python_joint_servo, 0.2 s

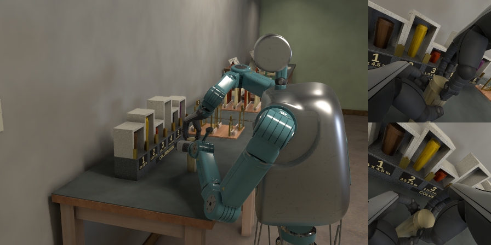R joints 118 45 -107 133 62 -93 115, 464 -195 137, 1 0 -100, 89 -45 0, 35, tips 13 21 124, 23 71 125, 5 71 125. L joints 36 1 -54 104 8 -46 90, 463 -189 98, -1 -92 -38, -100 1 0, 38, tips 15 -20 124, 21 -74 126, 4 -73 125. Torso joints 236. Base. Camera -9 1319 612, 31 -92 -25, -95 -32 1
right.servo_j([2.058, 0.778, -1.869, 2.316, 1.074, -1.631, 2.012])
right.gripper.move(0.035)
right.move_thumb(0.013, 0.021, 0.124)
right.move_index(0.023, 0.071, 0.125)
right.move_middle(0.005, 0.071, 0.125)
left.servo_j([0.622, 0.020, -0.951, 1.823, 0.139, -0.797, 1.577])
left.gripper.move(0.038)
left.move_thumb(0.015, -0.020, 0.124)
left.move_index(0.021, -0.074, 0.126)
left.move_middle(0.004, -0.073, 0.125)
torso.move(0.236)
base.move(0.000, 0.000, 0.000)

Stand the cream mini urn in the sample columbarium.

right.servo_j([2.098, 0.603, -1.918, 2.169, 1.294, -1.779, 2.407])
right.gripper.move(0.020)
right.move_thumb(0.022, 0.056, 0.112)
right.move_index(0.021, 0.048, 0.118)
right.move_middle(0.005, 0.058, 0.121)
left.servo_j([0.618, 0.018, -0.950, 1.824, 0.131, -0.797, 1.579])
left.gripper.move(0.024)
left.move_thumb(0.018, -0.053, 0.114)
left.move_index(0.020, -0.049, 0.118)
left.move_middle(0.005, -0.060, 0.121)
